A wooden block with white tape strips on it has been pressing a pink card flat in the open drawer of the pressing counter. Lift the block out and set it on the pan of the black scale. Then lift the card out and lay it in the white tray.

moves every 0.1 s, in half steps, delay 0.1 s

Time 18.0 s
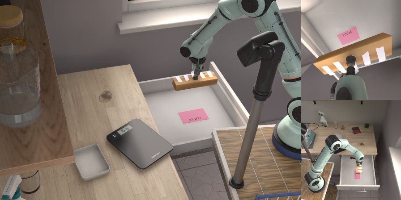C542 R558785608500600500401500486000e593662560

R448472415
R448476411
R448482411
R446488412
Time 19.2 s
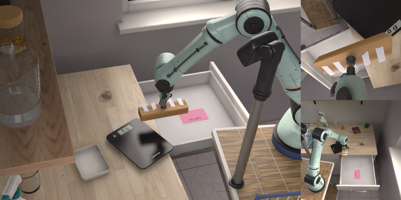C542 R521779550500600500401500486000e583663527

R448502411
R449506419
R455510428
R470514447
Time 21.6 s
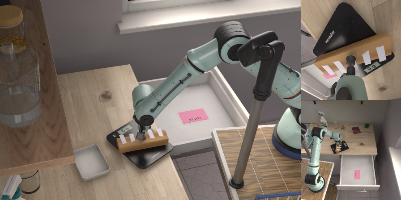C542 R506793525500600500401500486000e570676515

R502508500
hold
hold
hold
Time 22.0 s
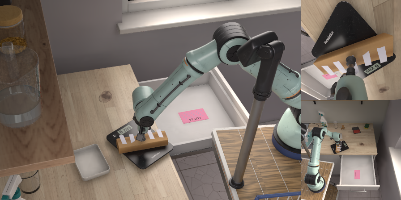C542 R505794525500600500401500486040e569676515

hold
hold
hold
R502488500
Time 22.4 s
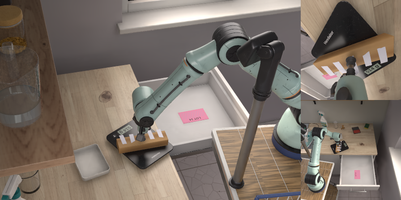C542 R506794525500600500401500486040e569676515

R505474503
R511458514
R520442526
R533440548500498500500
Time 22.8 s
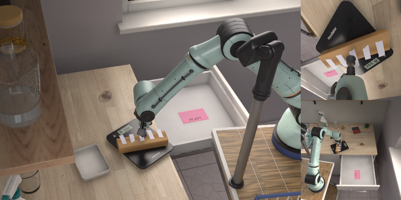C542 R508786529500600500401500486040e574671518

R548448567500496500500
R557464580500494500500
R560478585500492500500
R560488587502490500500
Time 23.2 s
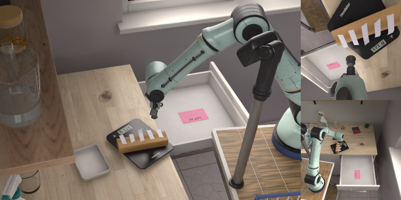C542 R519778546500600499402500481040e583662527

R560494587502490500500
R561496589500490500500
R561498589500488500500
R560498587500486500500
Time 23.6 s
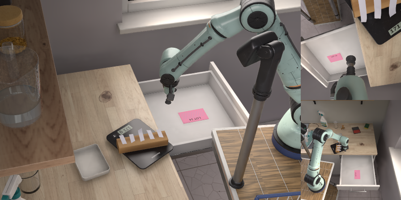C542 R532777566500600500404500473040e590658537

R560498587500486500500
R560498587500488500500
R560498587502488500500
R560506587502486500500
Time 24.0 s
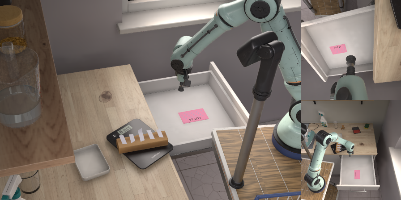C542 R546777585500600500407500463040e595657548

R558514585500486500500
R555530582500488500500
R552546577502488500500
R544566562500490498500
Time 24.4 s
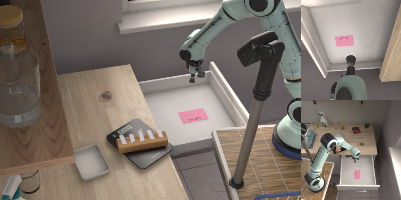C542 R558784604500600500411500454040e597660561

R535582548500490500500
R524594534502490500500
R515600519502492500500
R508602507
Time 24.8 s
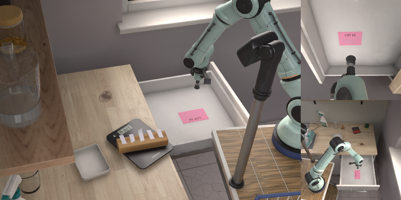C542 R563805612500600500415500448040e589673574

R502602502500498502500
R500598498
R502588498
R502566498
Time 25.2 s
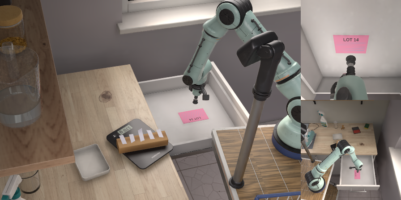C542 R564827613500600500415500447040e579690581

R502542498
R502520498
hold
hold
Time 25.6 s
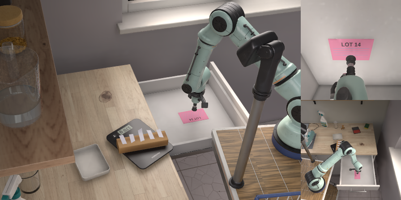C542 R564833612500600500415500447040e577695583

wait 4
R501496496
hold
R500498498
hold
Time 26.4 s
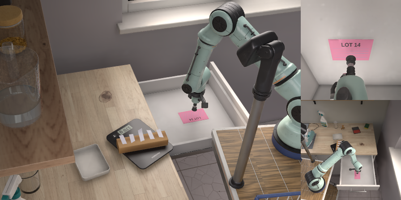C542 R563833612500600500415500447040e577695583

R502500500
R502510500
R502524500
R500532498
R500534498500500500460
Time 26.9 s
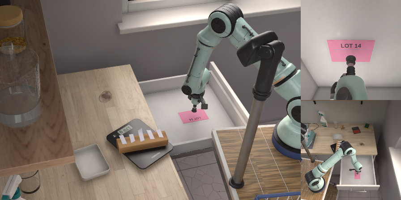C542 R564837612500600500415500447040e575699584

R500526500
R502518500
R502514498
R502512498
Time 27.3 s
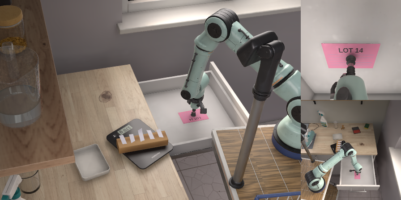C542 R563843613500600500415500447000e573704585

R502510498
hold
hold
R502496498
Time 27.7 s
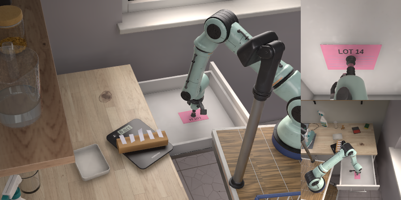C542 R563843613500600500415500447000e573704585

R502482498
R500454500
R500430500
R502412498
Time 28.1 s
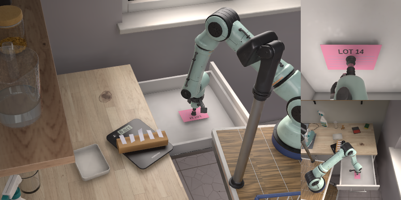C542 R563837613500600500415500447000e576696583

R502400498
R500392500
R500392500
R502400498
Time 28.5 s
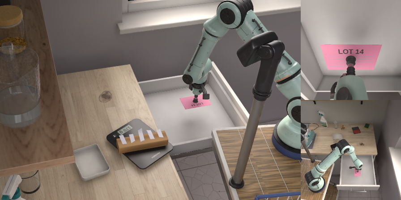C542 R563814613499600500415500447000e586678576

R502410498e547440473
R500430498e539456481
R500454500
R502476500
